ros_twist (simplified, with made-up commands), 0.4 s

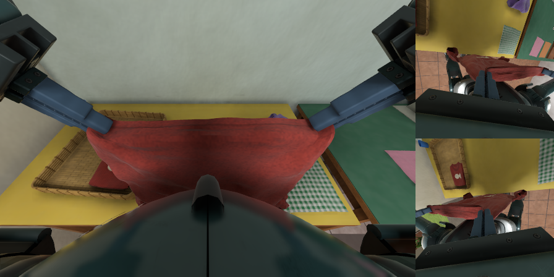R 241 -153 463, 8 50 -86, 4 -87 -50, 3. L 240 147 458, 7 -49 -87, -4 -87 49, 4. Base. Head 0 50. Camera 106 0 589, 64 0 -77, 0 -100 0

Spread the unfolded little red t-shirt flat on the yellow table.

right_twist: {linear: {x: 0.000, y: 0.000, z: 0.000}, angular: {x: 0.00, y: 0.00, z: 0.00}}
right_gripper: {position: 0.005}
left_twist: {linear: {x: 0.000, y: 0.000, z: 0.000}, angular: {x: 0.00, y: 0.00, z: 0.00}}
left_gripper: {position: 0.004}
cmd_vel: {linear: {x: 0.000, y: 0.000}, angular: {z: 0.000}}
head: {pan: 0.00, tilt: 0.00}
